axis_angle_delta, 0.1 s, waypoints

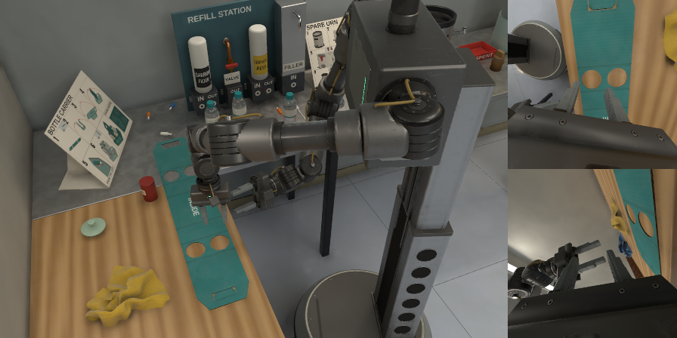R 469 -13 123, 83 56 8, -11 30 -95, 52. L 530 64 129, -4 12 -99, 100 4 -3, 46. Base. Camera 359 988 1144, 4 -75 -66, -100 0 -5

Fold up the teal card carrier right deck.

right position: 0.0 0.0 0.1; rotation: 0.47 0.87 -0.11 0.1
left position: 3.5 0.2 -4.1; rotation: -0.35 -0.19 0.92 17.6
base: 0.0 0.0 0.0
